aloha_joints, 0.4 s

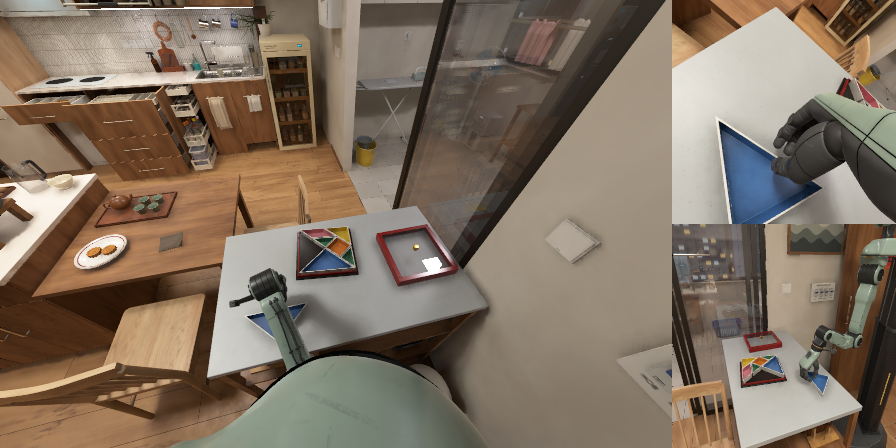R joints -42 3 116 -7 -97 16, 407 299 56, -23 -10 -97, 88 40 -25, 14, tips 19 40 149, 30 73 150, 8 72 150, -13 48 80. Torso joints 717. Base. Camera 109 16 848, 68 14 -72, 20 -98 0
[-0.742, 0.057, 2.018, -0.117, -1.698, 0.277, 0.12, 0.019, 0.040, 0.149, 0.030, 0.073, 0.150, 0.008, 0.072, 0.150, -0.013, 0.048, 0.080, 0.717, 0.000, 0.000, 0.000]

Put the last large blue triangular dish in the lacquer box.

[-0.743, 0.036, 1.970, -0.117, -1.629, 0.286, 0.06, 0.019, 0.044, 0.149, 0.030, 0.068, 0.150, 0.008, 0.069, 0.150, -0.013, 0.049, 0.079, 0.717, 0.000, 0.000, 0.000]
